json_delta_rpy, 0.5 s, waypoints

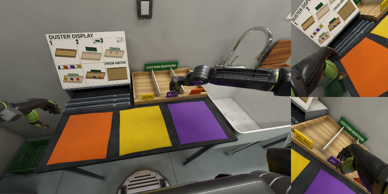R 521 -242 78, 3 9 -100, 99 12 4, 15, tips 15 35 124, 21 65 125, 4 64 125, -12 67 122, -27 68 109. L 373 345 142, 0 0 -100, -98 20 0, 50, tips 15 -14 125, 21 -79 125, 4 -79 125, -12 -80 122, -27 -82 109. Base. Head -8 47. Camera 101 -11 509, 68 -10 -73, -14 -99 0

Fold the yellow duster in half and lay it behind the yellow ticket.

{"right": {"position": {"x": -0.4, "y": 0.7, "z": 39.8}, "grip": 0.19, "thumb": {"thumb_x": 0.0, "thumb_y": -4.3, "thumb_z": 1.2}, "index": {"index_x": 0.0, "index_y": -1.1, "index_z": 0.0}, "middle": {"middle_x": -0.1, "middle_y": 0.1, "middle_z": 1.0}, "ring": {"ring_x": 0.0, "ring_y": -1.4, "ring_z": 0.0}, "little": {"little_x": 0.0, "little_y": -1.7, "little_z": 0.0}}, "left": {"position": {"x": -0.3, "y": 0.1, "z": 0.1}, "thumb": {"thumb_x": 0.1, "thumb_y": 0.3, "thumb_z": 0.0}, "index": {"index_x": 0.0, "index_y": -0.2, "index_z": 0.0}, "middle": {"middle_x": 0.0, "middle_y": 0.8, "middle_z": -0.5}, "ring": {"ring_x": 0.0, "ring_y": 0.2, "ring_z": 0.0}, "little": {"little_x": 0.4, "little_y": 0.3, "little_z": -0.3}}, "base": {"forward": -0.1, "left": -0.1, "turn_left": 0.0}}
